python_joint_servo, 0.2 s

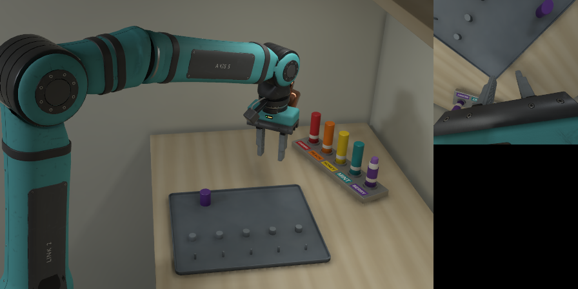R joints -48 4 104 0 72 -21, 475 468 121, 0 0 -100, -94 35 0, 41. Camera 486 -692 823, -10 86 -51, 99 12 0
arm.servo_j([-0.846, 0.067, 1.811, 0.000, 1.257, -0.372])
arm.gripper.move(0.041)

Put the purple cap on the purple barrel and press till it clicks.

arm.servo_j([-0.895, -0.018, 1.951, 0.002, 1.206, -0.325])
